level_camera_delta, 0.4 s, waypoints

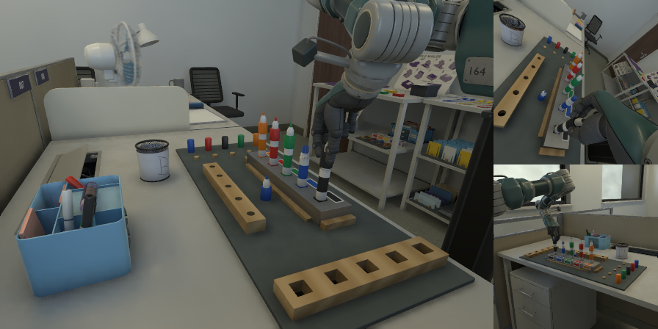R 148 169 497, -1 100 0, -12 0 99, 15, tips 13 34 126, 22 62 124, 3 65 124, -10 40 66, -21 39 59. Base. Camera 304, 1 36 93, 100 -3 0

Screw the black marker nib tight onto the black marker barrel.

R500501503500606500485t501515496i499495498m501492497r500500499l500500500 B500500500
